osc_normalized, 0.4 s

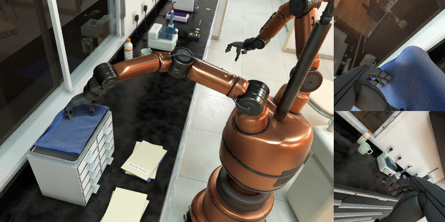R 477 -158 234, 25 3 -97, 96 8 26, 68, tips 13 -1 105, 18 79 106, 3 79 105, -10 80 102. L 328 779 261, 0 1 -100, -45 -89 -1, 68, tips 14 1 104, 18 -79 105, 4 -79 105, -10 -80 102. Camera -476 951 964, 62 -44 -65, -53 -85 8

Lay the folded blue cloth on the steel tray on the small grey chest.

[0.000, 0.001, 0.000, 0.000, 0.000, 0.000, -0.68, 0.000, 0.000, 0.000, 0.000, 0.000, 0.000, 0.000, 0.000, 0.000, 0.000, 0.000, 0.000, -0.060, 0.050, -0.003, 0.000, 0.000, 0.000, -0.67, 0.000, 0.000, 0.000, 0.000, 0.000, 0.000, 0.000, 0.000, 0.000, 0.000, 0.000, 0.000]
